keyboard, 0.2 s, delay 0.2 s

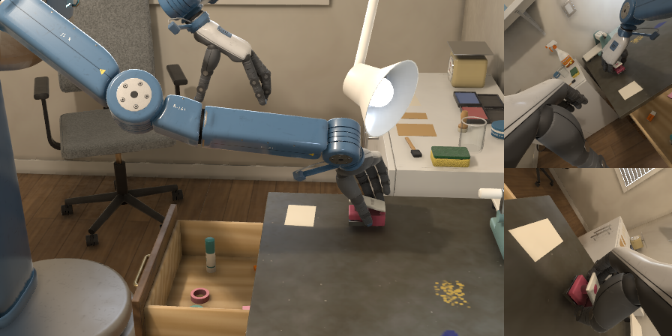R 258 845 1471, 38 92 -3, 5 1 100, 46, tips 23 34 176, 29 101 178, 5 100 178, -18 96 172, -40 99 155. L -64 641 1712, 0 100 0, -100 0 10, 136, tips 21 16 175, 30 -149 177, 6 -149 178, -18 -150 173, -40 -147 146. Camera 1637, -1 44 90, 100 2 0

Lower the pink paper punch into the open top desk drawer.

R> a36 r14 s2 q1 x15
